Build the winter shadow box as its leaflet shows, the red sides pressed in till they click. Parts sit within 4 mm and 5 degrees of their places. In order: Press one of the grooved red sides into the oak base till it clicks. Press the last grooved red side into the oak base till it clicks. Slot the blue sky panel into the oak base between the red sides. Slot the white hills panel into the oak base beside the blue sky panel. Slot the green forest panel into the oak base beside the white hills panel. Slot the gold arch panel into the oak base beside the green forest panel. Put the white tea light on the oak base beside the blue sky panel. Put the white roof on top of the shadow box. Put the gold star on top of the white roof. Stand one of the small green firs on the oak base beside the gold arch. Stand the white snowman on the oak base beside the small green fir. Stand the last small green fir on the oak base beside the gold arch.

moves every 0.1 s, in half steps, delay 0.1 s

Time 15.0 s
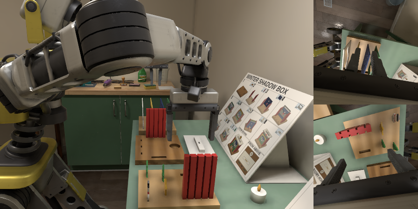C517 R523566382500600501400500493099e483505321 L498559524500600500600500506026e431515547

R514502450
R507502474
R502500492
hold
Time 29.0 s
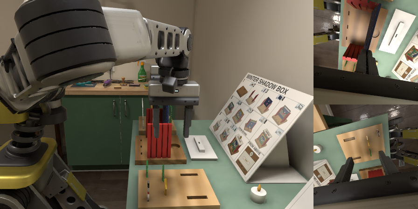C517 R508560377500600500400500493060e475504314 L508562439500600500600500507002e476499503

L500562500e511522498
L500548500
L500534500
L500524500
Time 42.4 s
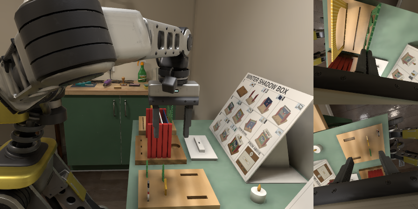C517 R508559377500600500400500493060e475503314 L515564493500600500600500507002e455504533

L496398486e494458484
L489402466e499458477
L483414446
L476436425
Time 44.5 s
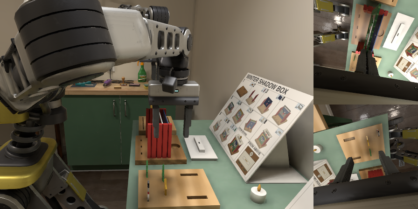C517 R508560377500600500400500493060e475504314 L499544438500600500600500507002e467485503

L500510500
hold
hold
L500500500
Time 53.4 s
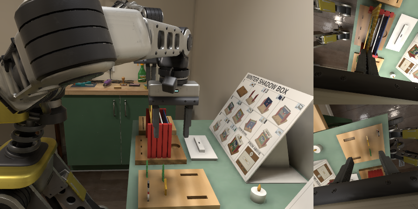C517 R508560377500600500400500493060e475503314 L494545438500600500600500507002e464481503

hold
hold
L500520500
L500542500
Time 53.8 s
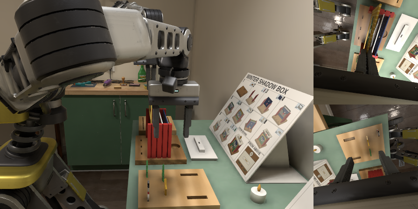C517 R508560377500600500400500493060e475503314 L494547438500600500600500507002e465481503

L500560500
L502570499e518520495
L502576499e519520492
L501574502
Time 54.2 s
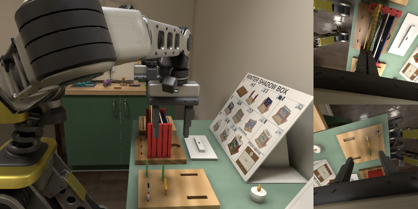C517 R508560377500600500400500493060e475504314 L494562438500600500600500507002e469486502

L500562500
L500548500
L500534500
L500524500
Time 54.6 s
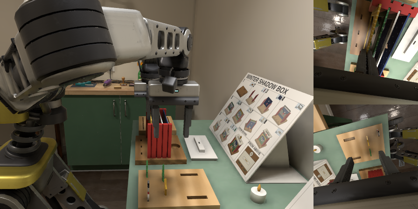C517 R508560377500600500400500493060e475504314 L494573438500600500600500507002e472490501

L500512500
hold
hold
L500502500500500500514
L500502500500500500507
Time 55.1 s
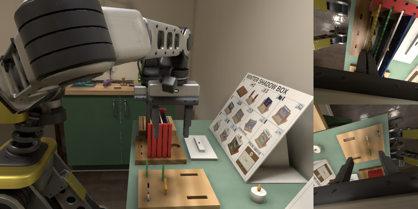C517 R508560377500600500400500493060e475504314 L494574438500600500600500507007e473491500

hold
hold
hold
hold
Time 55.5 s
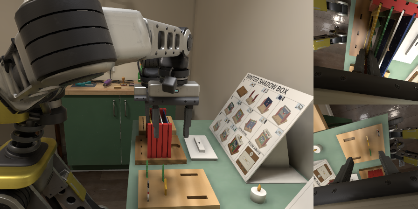C517 R508560377500600500400500493060e475504314 L494574438500600500600500507008e473491500

R519510499500494500500 L500480500
R540520499503488501500 L501462504
R563532501503484501500 L503456522
R582540501503480501500e535514527 L505460547
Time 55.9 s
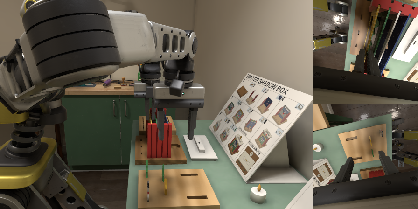C517 R514562377500600501401500487060e478505316 L494569439500600500600500507008e470488503

R588544499503478501500e537512533 L508470574
R591544499503476501500 L508482591501500502537e457502572
R591544499503476501500 L509490600e452510573
R591546499503476498500 L510492602e450516572
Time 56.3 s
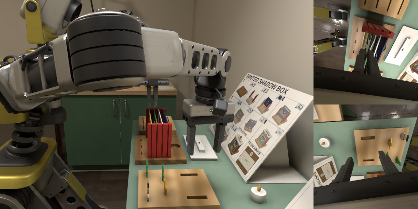C517 R534572377498600503404499471060e487509325 L496563456500600500600500507028e461489518

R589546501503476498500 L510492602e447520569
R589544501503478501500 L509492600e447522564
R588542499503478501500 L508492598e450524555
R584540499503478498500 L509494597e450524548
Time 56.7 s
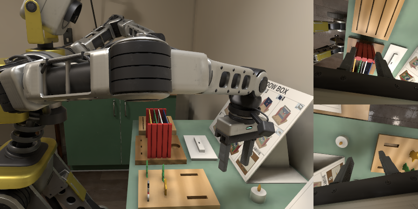C517 R553582377496600504411499455060e497517338 L498562478500600500600500507045e449494532

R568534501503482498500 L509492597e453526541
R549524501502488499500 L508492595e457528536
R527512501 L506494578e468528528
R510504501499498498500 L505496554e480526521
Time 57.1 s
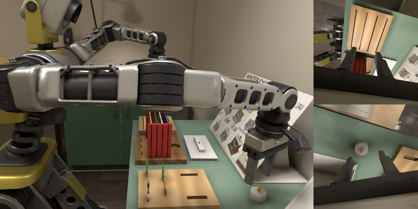C517 R566588377496600506417500445060e501524351 L499560499500600500600500507045e439501540

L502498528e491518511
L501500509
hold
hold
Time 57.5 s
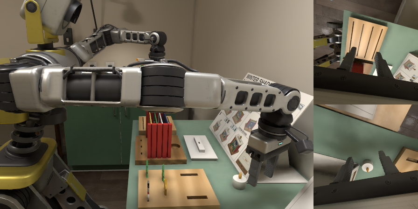C517 R567589377496600505417500444060e501524351 L500560504500600500600500507045e438503542

hold
R499500503500498500500
R496498508500492500500
R491496516500482500500
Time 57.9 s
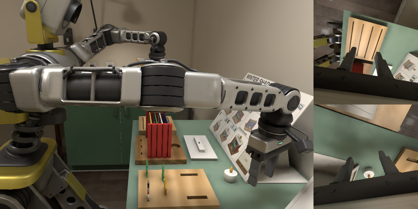C517 R567589378496600505418500443060e501524351 L500560504500600500600500507045e438503542

R487494523500472500500
R486494529501466502500
R484496530501464502500
R484496530500464500500
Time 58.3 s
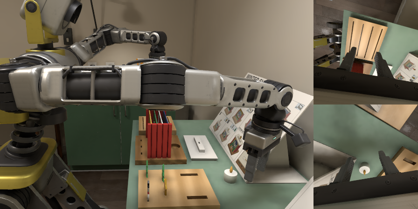C517 R564587383495600505432500427060e501523351 L500560504500600500600500507045e438503542

R486496526500464500500
R488498525500462500500
R488498522500464500500
R488500522500466500500
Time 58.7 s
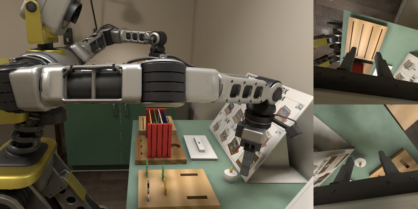C517 R561587389494600503455500410060e502522353 L500560504500600500600500507045e438503542

R486506526500474500500
R484514530500482500500
R490512521500490500500
hold
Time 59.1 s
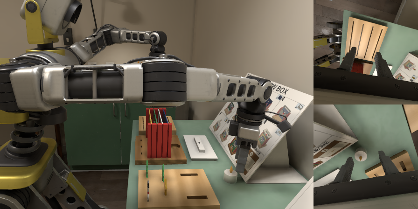C517 R558588395494600502472500404060e502523354 L500560504500600500600500507045e438503542

hold
hold
hold
R498500504500496500500
R496500508500490500500
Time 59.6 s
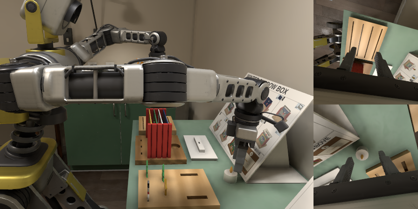C517 R557589395493600502474500404060e502523354 L500560504500600500600500507045e438503542

R493500514500484500500
R491500516500480500500
R492500513500482500500
R496500508500488500500
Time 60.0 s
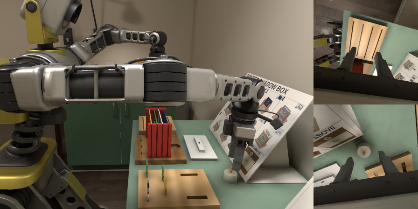C517 R556589398493600501487500401060e502523355 L500560504500600500600500507045e438503542

R499498506501494502500
hold
R500500500500500500500
hold
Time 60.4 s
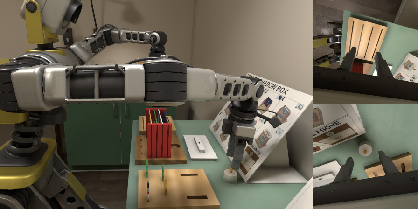C517 R555589399493600501489500401060e502523356 L500560504500600500600500507045e438503542

R500502500
R500514500
R500526500
R500536500
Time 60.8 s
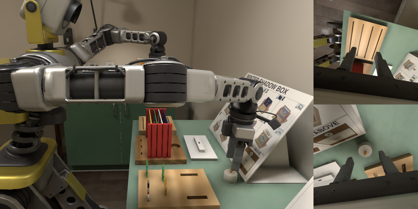C517 R555592399493600501489500401060e502524356 L500560504500600500600500507045e438503542

R501542502
R500538500
R500528500
R500516500
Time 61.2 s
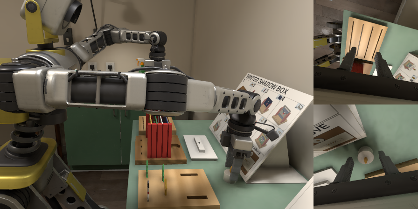C517 R555599399493600501489500401060e503529357 L500560504500600500600500507045e438503542

hold
hold
R500500500500500500460
R500500500500500500460
R500500500500500500460
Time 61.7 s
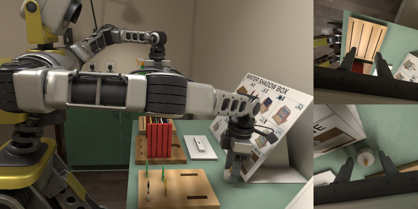C517 R556600399493600501489500401038e503529357 L500560504500600500600500507045e438503542

R500500500500500500490
R500500500500500500490
R500500500500500500490
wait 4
R493484507
R483470521500498500500
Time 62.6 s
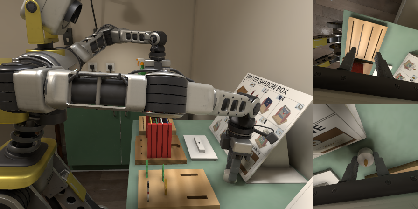C517 R555599399493600501489500401036e503528357 L500560504500600500600500507045e438503542

R463466546500494500500
R445474565500492500500e500472507
R437480575500492500500e501474516
R436484577501492502500e501480523
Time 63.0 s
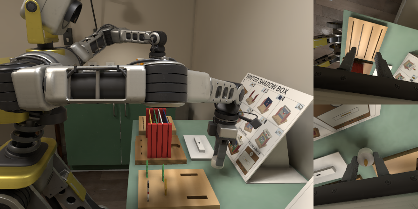C517 R544593412493600500494500400036e502523358 L500560504500600500600500507045e438502542

R435486579501490502500
R435488579500490500500
R435488579500492500500
R436490577501492502500
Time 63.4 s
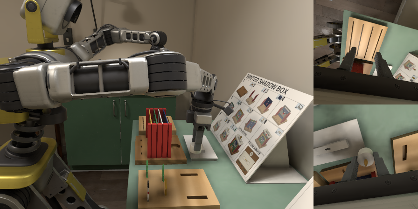C517 R530590429493600500501500400036e503520366 L500560504500600500600500507045e438503542

R437494575501492502500
R443502569500492500500
R462520544500494500500
R483530518
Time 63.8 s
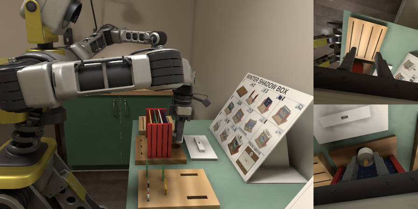C517 R518591443493600499507500400036e502520376 L500560504500600500600500507045e438503542

R496524505
hold
R500502500
hold
hold
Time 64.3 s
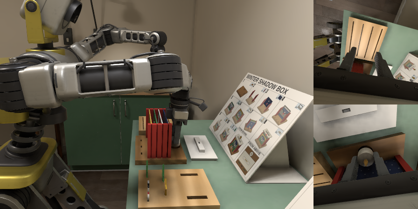C517 R517594444493600500507500400036e502522377 L500560504500600500600500507045e438503542

R500504500
R500508500
R500510500
R500510500
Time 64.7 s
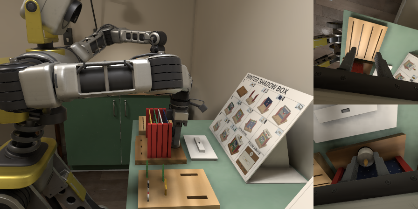C517 R517596444493600500507500400036e502523377 L500560504500600500600500507045e438503542

hold
hold
hold
R500508500
R500516500
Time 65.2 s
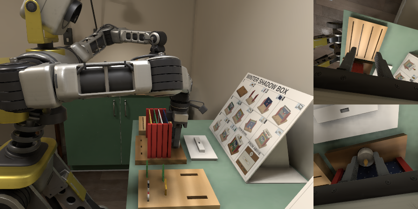C517 R517597444493600500507500400036e502524377 L500560504500600500600500507045e438503542

R500512500
R500504500
hold
hold
R500500500500500500514
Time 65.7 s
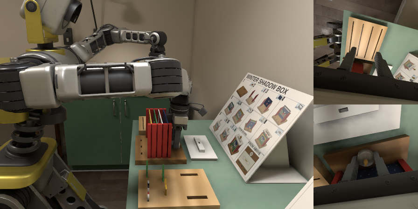C517 R517599444493600500507500400036e502524377 L500560504500600500600500507045e438503542

hold
hold
hold
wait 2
R500480500 L512508485500502500500
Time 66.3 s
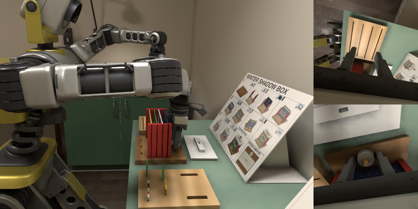C517 R517599444493600500507500400050e502524377 L500560504500600500600500507045e438503542

R500458500e498470497 L524516467
R502440499500508500500 L538526448
R501428497500516500500 L548532435
R501416487499526498500 L552536427499502498500
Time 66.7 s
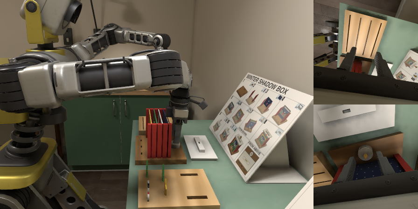C517 R517588444493600500503500400050e502517376 L506564496499600500600500506045e450501535

R502414477499534498474 L554538426
R502428470499536498500 L554538426500502500500e570500439
R502448463497536499500 L554536426500502500500
R503464457498538501500 L555536427
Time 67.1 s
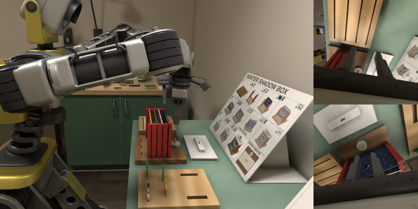C517 R518572438495600501478500402024e500507368 L518572480499600500600501505045e466502522

R501474451500538500500 L555538427499502498500
R501482444499536498500 L552538427
R501486440497536499500 L552536427
R498490436497538499500e484480443 L553536428499502498500
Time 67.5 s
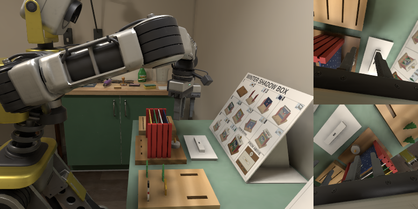C517 R518566427496600502451499413024e498504356 L530581463499600500600501504045e478508506

R497490435499538498500 L553536431
R493490435499536498500 L540528445
R488492436497536499500 L528518462
R487490441497538499500 L515508483501502497500
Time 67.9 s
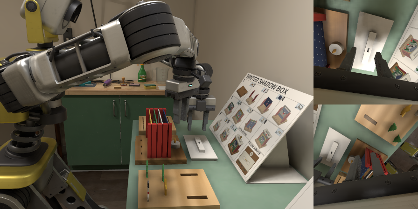C517 R517564413497600502428499430024e494500343 L539588450499600500600501503045e485515492

R488492446499538498500
R486492447499536498500
R485492445498536501500
R482492445498536501500e467492455
